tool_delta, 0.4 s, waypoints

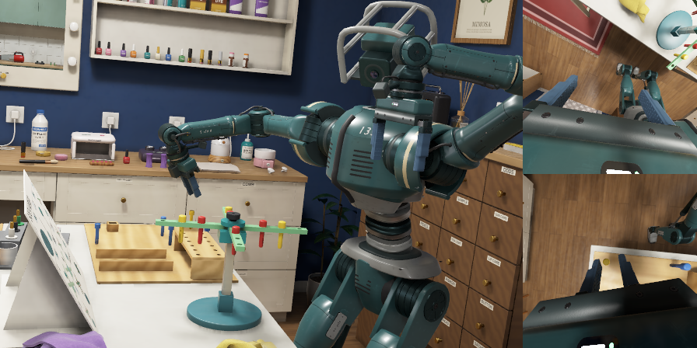R -170 468 2192, 41 88 24, 57 -4 -82, 31. L 284 185 1353, 0 100 0, -54 0 84, 110. Base. Camera 603, 2 17 98, 100 -10 0

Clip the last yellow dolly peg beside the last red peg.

R481486540501502507500 L500500500
